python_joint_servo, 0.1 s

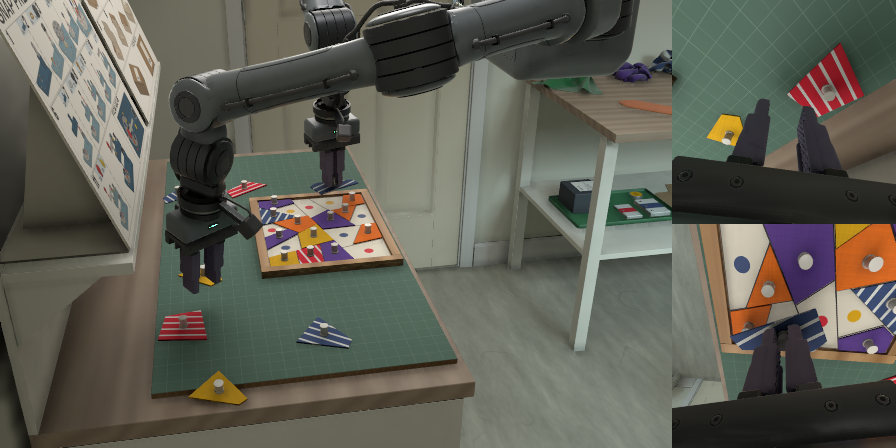R joints 103 14 -124 117 -62 -1 -96, 355 -86 929, -1 -8 -100, 97 26 -3, 11. L joints 87 32 -107 69 -63 7 74, 609 241 921, 9 -13 -99, 81 59 -1, 29. Torso joints 471. Base. Camera 574 1246 1499, -15 -88 -44, -99 17 -1
right.servo_j([1.792, 0.239, -2.162, 2.045, -1.076, -0.019, -1.674])
right.gripper.move(0.011)
left.servo_j([1.523, 0.563, -1.867, 1.196, -1.108, 0.126, 1.300])
left.gripper.move(0.029)
torso.move(0.471)
base.move(0.000, 0.000, 0.000)

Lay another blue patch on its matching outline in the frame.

right.servo_j([1.798, 0.145, -2.170, 2.076, -1.027, -0.041, -1.969])
right.gripper.move(0.000)
left.servo_j([1.505, 0.558, -1.866, 1.108, -1.083, 0.143, 1.305])
torso.move(0.472)
